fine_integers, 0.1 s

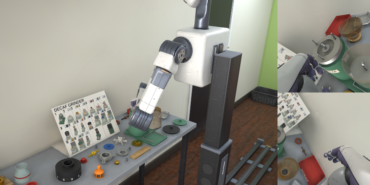R 450 -300 396, 0 0 -100, 87 50 0, 96, tips 15 -12 123, 21 106 124, 4 106 125, -13 107 122, -28 104 102. L 374 64 201, 1 0 -100, -85 52 0, 19, tips 16 -23 107, 17 -70 108, 6 -44 75, -10 -40 66, -21 -39 60. Base. Camera -642 1353 961, 58 -73 -36, -77 -63 3
45045,-30045,39563,-15684,-27203,-6,9600,1499,-1209,12305,2111,10568,12423,395,10635,12531,-1255,10673,12161,-2810,10441,10220,37385,6403,20131,-15386,27338,-46,1910,1644,-2307,10701,1694,-7044,10776,628,-4390,7466,-985,-4015,6605,-2126,-3928,5967,0,0,0

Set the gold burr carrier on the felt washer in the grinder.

45016,-30019,39593,-15686,-27205,-3,9600,1492,-1200,12307,2113,10562,12425,393,10631,12533,-1256,10666,12164,-2809,10436,10223,37187,7373,18007,-15563,27236,-54,2602,1609,-1888,10692,1604,-7528,10717,625,-4388,7474,-1001,-4010,6565,-2105,-3930,5971,1,5,1
